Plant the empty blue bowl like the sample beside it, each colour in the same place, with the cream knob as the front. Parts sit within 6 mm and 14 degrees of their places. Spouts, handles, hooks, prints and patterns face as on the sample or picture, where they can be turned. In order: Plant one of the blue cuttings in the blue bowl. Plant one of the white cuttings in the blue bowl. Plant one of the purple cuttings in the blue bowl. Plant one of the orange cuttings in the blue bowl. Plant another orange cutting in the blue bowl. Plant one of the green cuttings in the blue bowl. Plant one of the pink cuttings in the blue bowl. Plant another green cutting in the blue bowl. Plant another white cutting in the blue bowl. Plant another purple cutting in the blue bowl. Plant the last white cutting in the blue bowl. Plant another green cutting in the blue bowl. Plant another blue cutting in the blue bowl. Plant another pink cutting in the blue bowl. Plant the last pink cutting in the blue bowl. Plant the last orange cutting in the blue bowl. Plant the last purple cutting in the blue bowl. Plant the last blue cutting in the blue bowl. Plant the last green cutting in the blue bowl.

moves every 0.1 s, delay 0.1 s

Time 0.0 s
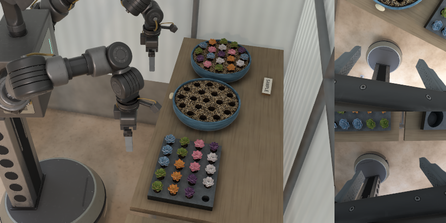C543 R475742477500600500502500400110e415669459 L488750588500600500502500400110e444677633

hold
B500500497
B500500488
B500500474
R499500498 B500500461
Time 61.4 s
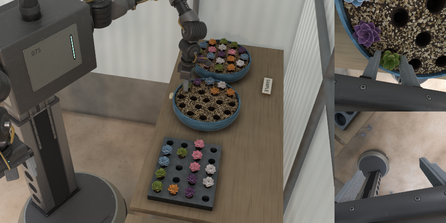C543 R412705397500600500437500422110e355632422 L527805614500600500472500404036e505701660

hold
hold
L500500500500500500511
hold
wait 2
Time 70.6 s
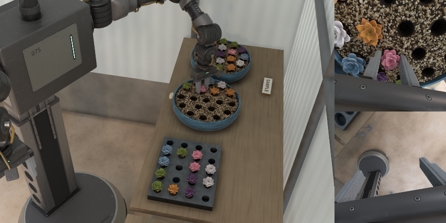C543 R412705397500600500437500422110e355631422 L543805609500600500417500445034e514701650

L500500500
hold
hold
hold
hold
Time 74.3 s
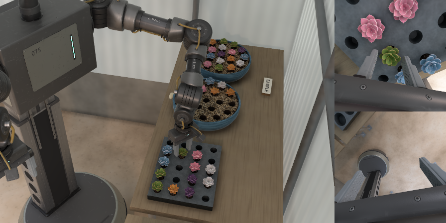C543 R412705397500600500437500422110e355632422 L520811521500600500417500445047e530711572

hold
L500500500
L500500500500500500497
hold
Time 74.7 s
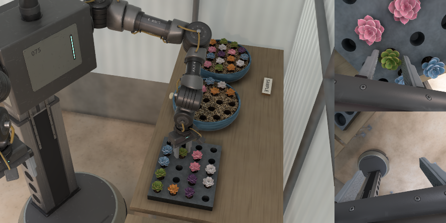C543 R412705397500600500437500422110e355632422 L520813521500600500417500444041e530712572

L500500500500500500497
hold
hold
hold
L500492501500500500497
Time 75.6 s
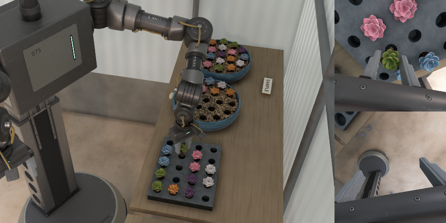C543 R412705397500600500437500422110e355632422 L521803522500600500417500445036e531705574

L523460529e507472536
L530471539e505479544
L535476543e502482546
L536483545e500488546
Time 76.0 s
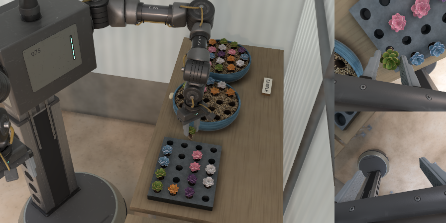C543 R412705397500600500437500422110e355632422 L531790535500600500417500445035e533695590

L536488545e498490543
L536492545
L537493546
L537496546
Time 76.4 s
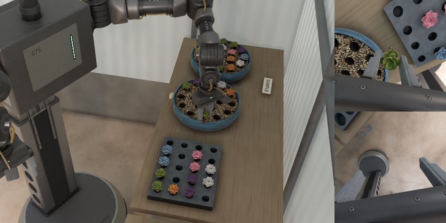C543 R412705397500600500437500422110e355632422 L546786554500600500417500445035e532693606

L538497546
L538499547
L537500547e494498523
L536501546e495498518
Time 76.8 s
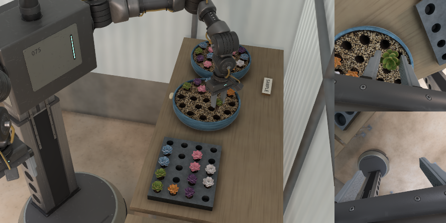C543 R412705397500600500437500422110e355632422 L561786571499600500417499445035e530693617

L536502545e496501513
L534504542e498503510
L531504538e499502505
L523504528
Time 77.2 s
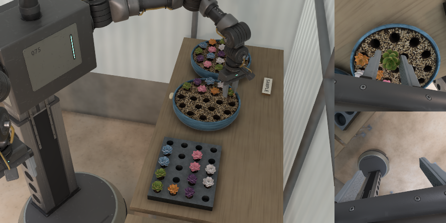C543 R412705397500600500437500422110e354631421 L572787585499600500417499445035e529693620

L515503519
L507500508
hold
hold
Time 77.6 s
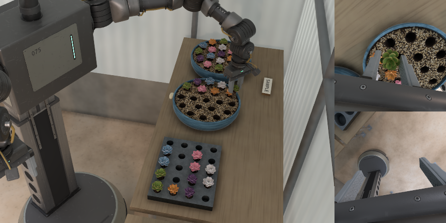C543 R412705397500600500437500422110e355632422 L576787590500600500417500445035e529694620

hold
L500500500
L500505500
L500515500
L500525500
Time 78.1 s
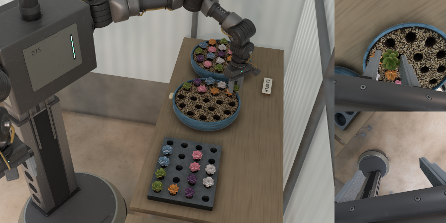C543 R412705397500600500437500422110e355632422 L576789590500600500417500444035e529695620

L500532500
L500533500
L500529500
L500522500
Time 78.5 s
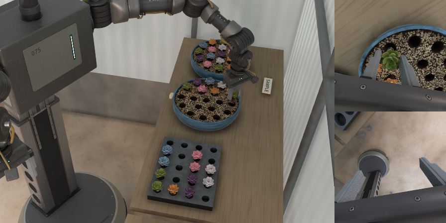C543 R412705397500600500437500422110e355632422 L576800590500600500417500445035e530701617

L500514500
L499508500
hold
hold
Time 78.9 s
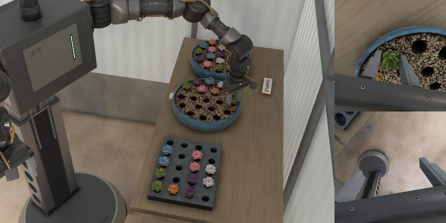C543 R412705397500600500437500422110e355632422 L576805590500600500417500444035e530704616

L500500500
hold
L500500500500500500510
hold
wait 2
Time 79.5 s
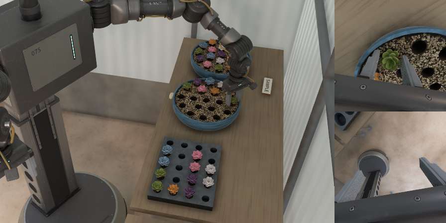C543 R412705397500600500437500422110e355632422 L576805590500600500417500444045e530704616

L500499500
L500493500
L499485498
L496475489
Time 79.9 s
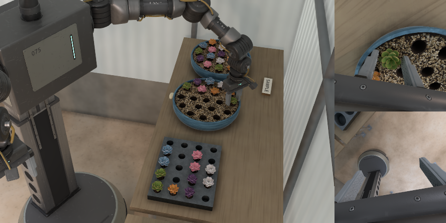C543 R412705397500600500437500422110e355632422 L576802590500600500417500444045e530703616

L492470477
L488475461e503484488
L484485451500500500506e505488479
L482492445
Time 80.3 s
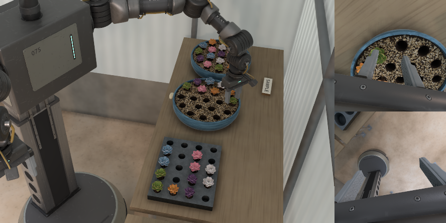C543 R412705397500600500437500422110e355632422 L572794578500600500417500444045e531697613

L482496444
L482498444
L481500445
L481500444
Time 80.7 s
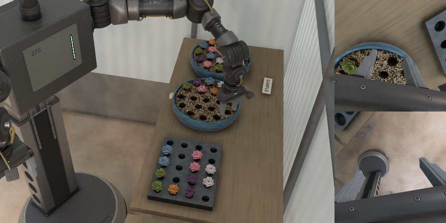C543 R412705397500600500437500422110e355632422 L564793554500600500417500444051e533697601

L481501443
L482502444e500502455
L482503444e498502453
L482504444
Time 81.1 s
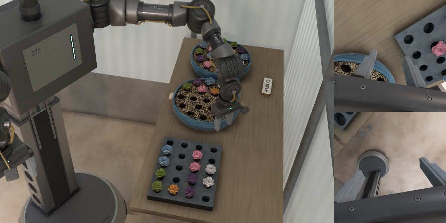C543 R412705397500600500437500422110e355632422 L557794533500600500417500444051e533698584

L481505444
L481507445
L482509446
L484510449
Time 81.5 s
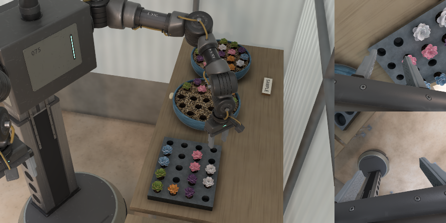C543 R412705397500600500437500422110e355632422 L551796515500600500417500444051e529702565

L486512456
L489510468
L493508480
L497504491
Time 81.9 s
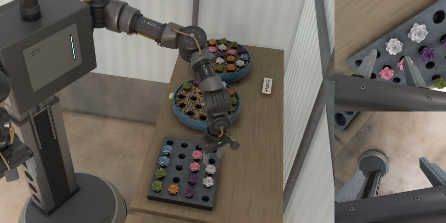C543 R412705396500600500437500422110e355632422 L546800501500600500417500444051e524706552

hold
hold
hold
L500500500
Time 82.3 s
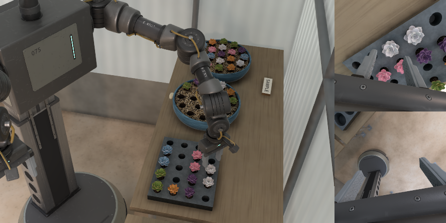C543 R412705397500600500437500422110e355632422 L546801500500600500417500444051e523706551

L500504500
L500512500
L500520500
L500527500
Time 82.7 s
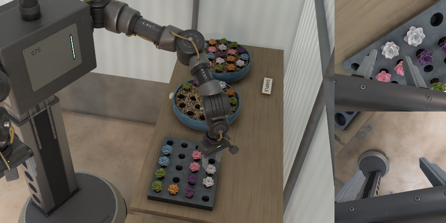C543 R412705397500600500437500422110e355632422 L546806500500600500417500444051e523709550

L500525500500500500497e494514492
L500520500
L500511500
L500506501500500500497
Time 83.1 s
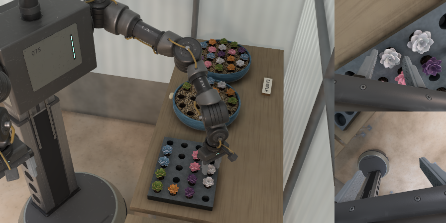C543 R412705397500600500437500422110e355632422 L546812500500600500417500445048e521714548

hold
L500500500
L500500500500500500497
hold
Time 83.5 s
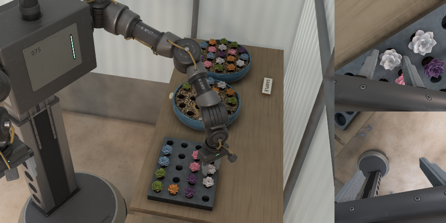C543 R412705397500600500437500422110e355632422 L546813500500600500417500445042e520714548

L500499500500500500497
hold
hold
L500500500
L500500500500500500497
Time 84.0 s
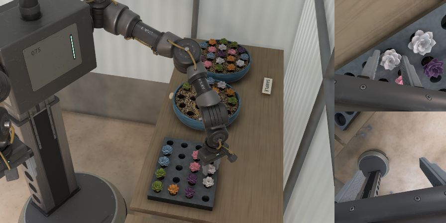C543 R412705397500600500437500422110e355632422 L546813500500600500417500445040e520714548

L500500500500500500496
hold
L500499500
L500492500
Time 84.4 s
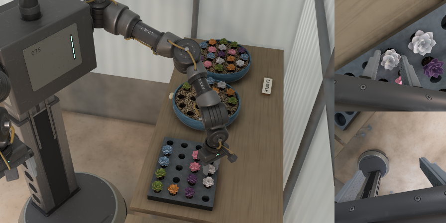C543 R412705397500600500437500422110e355632422 L546813500500600500417500445037e520714547

L500482501500500500497
L501467506500500500496
L502456514500500500508
L504454527
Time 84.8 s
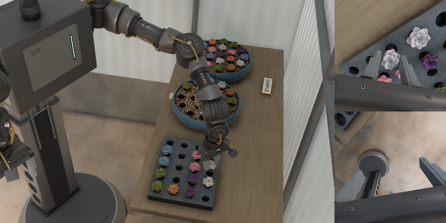C543 R412705397500600500437500422110e355632422 L547800503500600500417500445034e524707553

L506460541500500500508
L509471552e518474555
L510478557
L510485559
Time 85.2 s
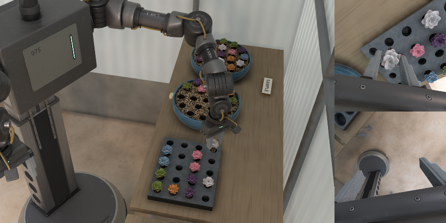C543 R412705397500600500437500422110e355632422 L550790519501600500417500445034e531697572

L509488559
L509491560
L510493560
L510496561
